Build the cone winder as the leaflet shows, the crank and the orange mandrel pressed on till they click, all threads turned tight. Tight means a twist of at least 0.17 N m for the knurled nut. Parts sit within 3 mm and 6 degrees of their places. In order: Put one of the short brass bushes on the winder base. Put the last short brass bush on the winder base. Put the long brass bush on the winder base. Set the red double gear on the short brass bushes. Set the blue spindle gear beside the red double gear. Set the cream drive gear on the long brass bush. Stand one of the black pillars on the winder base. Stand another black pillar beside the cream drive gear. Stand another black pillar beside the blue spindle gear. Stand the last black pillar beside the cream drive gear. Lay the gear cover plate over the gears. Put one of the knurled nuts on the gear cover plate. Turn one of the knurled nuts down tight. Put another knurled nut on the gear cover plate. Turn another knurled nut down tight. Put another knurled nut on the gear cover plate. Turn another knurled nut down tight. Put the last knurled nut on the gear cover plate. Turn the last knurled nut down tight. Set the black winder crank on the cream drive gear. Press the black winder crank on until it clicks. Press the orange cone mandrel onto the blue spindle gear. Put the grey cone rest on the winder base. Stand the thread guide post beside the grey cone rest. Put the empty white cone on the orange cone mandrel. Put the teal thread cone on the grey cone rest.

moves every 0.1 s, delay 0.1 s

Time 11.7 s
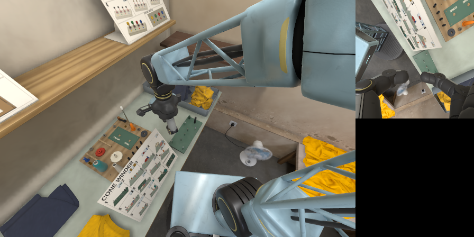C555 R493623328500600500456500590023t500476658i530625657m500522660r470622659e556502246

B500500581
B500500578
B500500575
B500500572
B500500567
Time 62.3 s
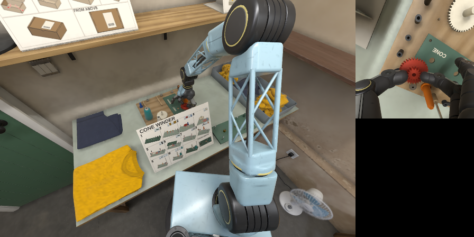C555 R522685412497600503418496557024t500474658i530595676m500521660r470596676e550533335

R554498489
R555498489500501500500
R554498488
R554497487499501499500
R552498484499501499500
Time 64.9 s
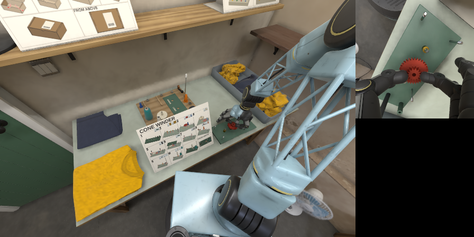C555 R598687369497600502419497559024t500474658i530595676m500521660r470596676e589519308

R500505500e499502504
R500505500e500502504
R500506500e501503505
R500508499e502504506
R500510500e503505507
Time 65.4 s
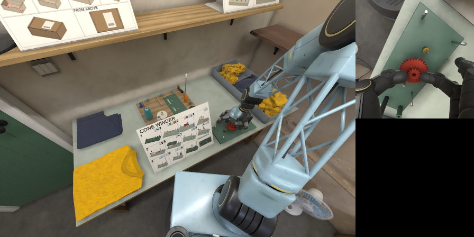C555 R598690369497600502419497559024t500474658i530595676m500521660r470596676e589521310

R500510500e503505508
R500508500e502504506
R500505500e501502504
Re500501501
hold
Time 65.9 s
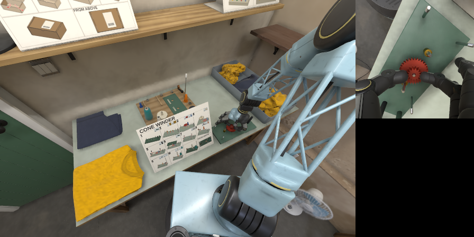C555 R598694369497600502419497559024t500474658i530595676m500521660r470596676e590523314

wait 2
Rt500503499m500495498
Rt500500499m500499500
Rt500499500m500501500
hold
Rt500498500m500502500
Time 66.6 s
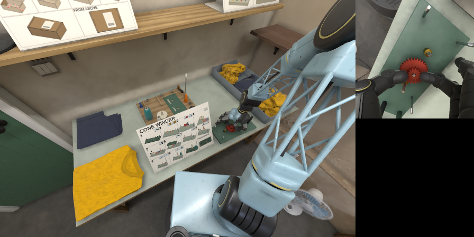C555 R598694369497600502419497559024t500474658i530595676m500521660r470596676e590523314

Rt500497500i500508496m500504500r500508496
Rt500496500i500519490m500506500r500516491
Rt500498500i500520488r500517490
Ri500518488r500516490
Ri500512490r500512492
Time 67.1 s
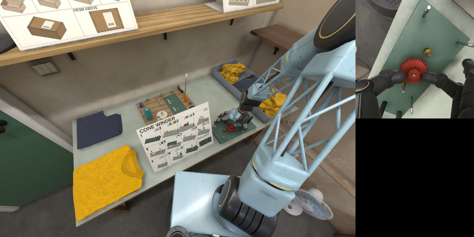C555 R598694369497600502419497559033t500471658i530611668m500526660r470609669e590523313

Ri500509493r500510492
Rr500507494
R500497500i500503498
R500491500
R496485500
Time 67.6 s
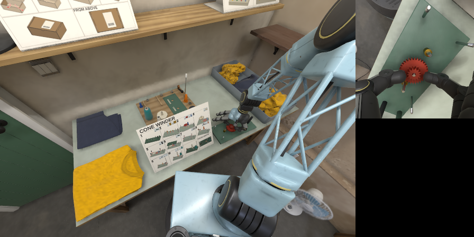C555 R598693369497600502419497559034t500470658i530624657m500528660r470623658e590523313

R489481500
R484479500
R482479500
R484483500500500501500
R486489500
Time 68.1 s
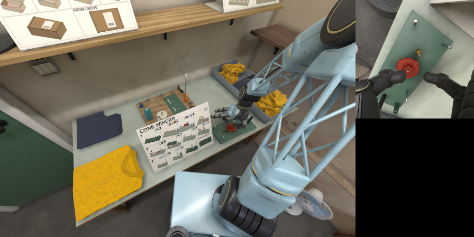C555 R593684369498600502419497559034t500470658i530625657m500528660r470624657e585517306

R490494500
hold
hold
hold
hold
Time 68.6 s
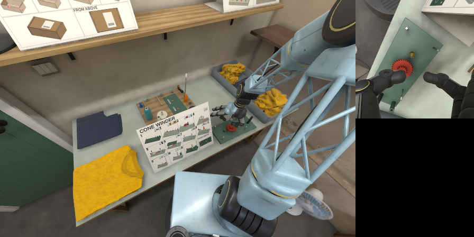C555 R589681369497600502419496559034t500470658i530625657m500528660r470624657e582516304

Rt500498503i500498501m500502502r500499501
Rt500486512i500491507m500515512r500491507
Rt500464520i500481514m500538519r500479515
Rt500446516i500472517m500548516r500471518
Rt500452507i500474514m500542506r500475514
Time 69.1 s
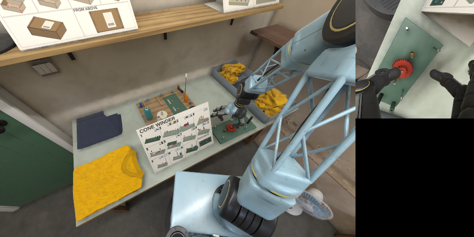C555 R589681369497600502419496559080t500449674i530612667m500553677r470611667e582516304

hold
Rt500486497i500493503m500514498
Rt500494498m500508498
hold
R500497500t500502499i500495500m500496499r500496500
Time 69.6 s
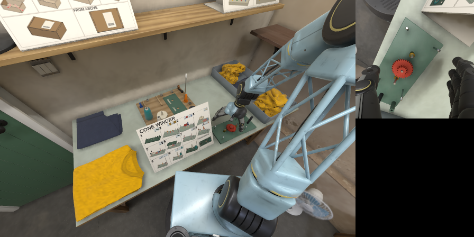C555 R589681369497600502419496559152t500408676i530591678m500590678r470591678e582516304

R499492500t500506500i500492500m500492500r500492500
R499484500t500509500i500490500m500489500r500490500
R500477499t500510500i500490500m500490500r500490500
R499471500t500510500i500490500m500490500r500490500
R497466502t500508500i500490500m500490500r500490500
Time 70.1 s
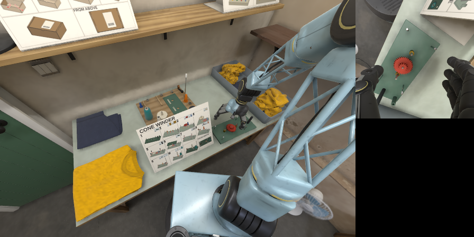C555 R588673369497600502419496559135t500418676i530577678m500577678r470578678e580513299

R494464505t500507500i500489500m500489500r500489500
R489465508t500506499i500489500m500489500r500489500
R482471511t500507499i500488500m500488500r500489500
R476478515500500501500t500508499i500489500m500489500r500489500
R472487518t500509500i500489500m500488500r500489500
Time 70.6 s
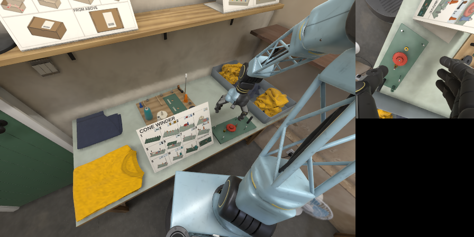C555 R582656373497600503419496559108t500429676i530561678m500560678r470562678e574508288

R469495520t500509500i500489500m500489500r500488500
R467501521501500501500t500510500i500488500m500488500r500488500
R467504520t500510500i500488500m500488500r500488500
R467505519t500511500i500488500m500488500r500488500
R467506518t500510500i500488500m500488500r500488500
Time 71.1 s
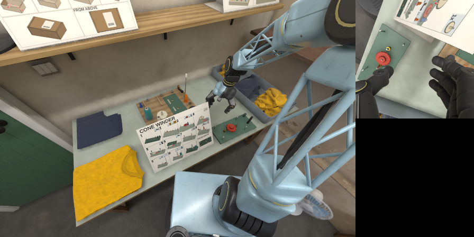C555 R566655383496600503419495559078t500442676i530544678m500543678r470544678e571509293

R466506517501500501500t500510500i500488500m500488500r500488500
R466506515t500511500i500488500m500488500r500488500
R465506515501500501500t500512500i500489500m500495500r500488500
R465507514t500512500i500495500m500495500r500495500
R465507513501500501500t500512500i500496500m500496500r500496500
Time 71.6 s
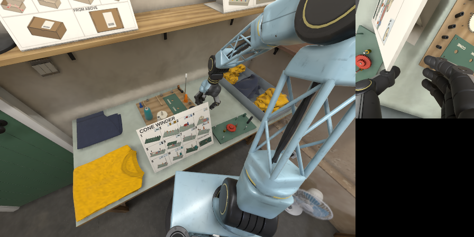C555 R548658392495600504419494559048t500457676i530527678m500528678r470527678e567513303

R464506512t500512500r500498500
R463506510501500501500t500512500
R463506510501500502500t500507498i500495499m500495499r500495499
R464506509t500501500i500499500m500499500r500499500
R464506509501500501500t500502500
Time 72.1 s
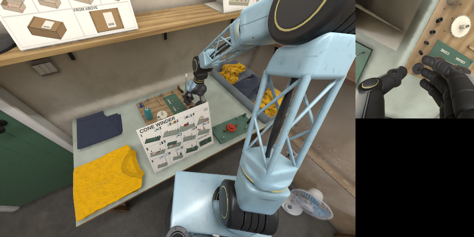C555 R530662398493600505420492559028t500472675i530523678m500523678r470523678e562517311

R471505507t500506499i500499499m500499499r500498499
R485503503t500514496i500494498m500494498r500494498
Rt500501500i500502500m500502500r500501500
Ri500503501m500503501r500503501
hold
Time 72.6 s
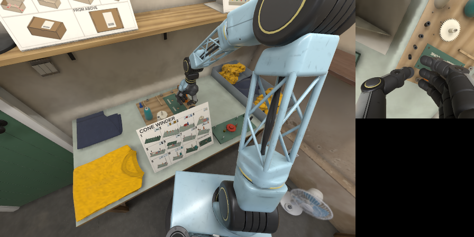C555 R520663400493600505420491559020t500478674i530521677m500521677r470521677e557519316

R492501502
R478503505
R466506508500500501500
R463507509501500501500
R464506509
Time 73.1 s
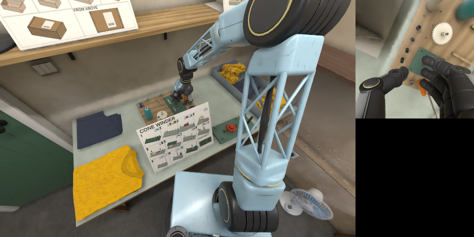C555 R510665403492600505420490559026t500474675i530524678m500524678r470524678e555521319

R464506508
R463506509501500501500
R464506509
R464506509
R463507509501500501500
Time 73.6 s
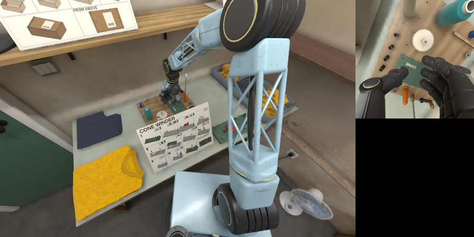C555 R491668408491599507420489559026t500474675i530524678m500524678r470524678e545526326

R463506509
R463506509
R463506509501500501500
R463507509
R464506509501500502500
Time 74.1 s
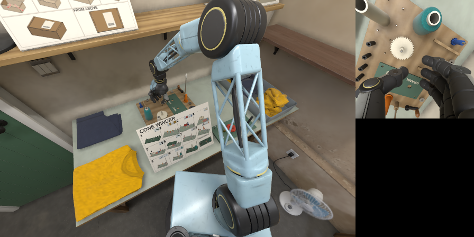C555 R472672413490599507420488559027t500474675i530524678m500524678r470524678e535533332

R464506509
R464506509
R463506508501500501500
R463507509
R464507509501500501500
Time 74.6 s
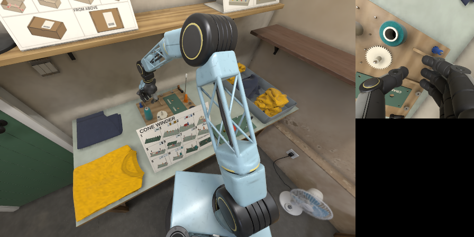C555 R453675417489599508420486559027t500474675i530524678m500524678r470524678e524542338

R465507509
R468507508501500501500
R472507507
R477506505501500501500
R484506503
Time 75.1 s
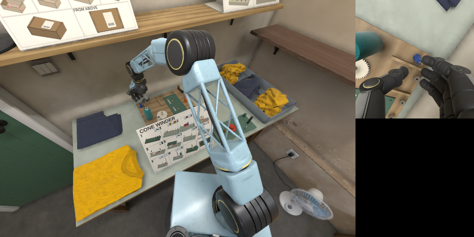C555 R436679422488599508420486559027t500474675i530524678m500524678r470524678e513552342

R491504502
R496503501
hold
R500500500
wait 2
R501503501
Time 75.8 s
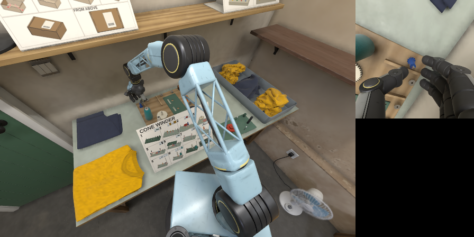C555 R433680423488599509420485558027t500474675i530524678m500524678r470524678e510555343

R501509501
R501516501
R500520500501500500500
R500519500
R500515500
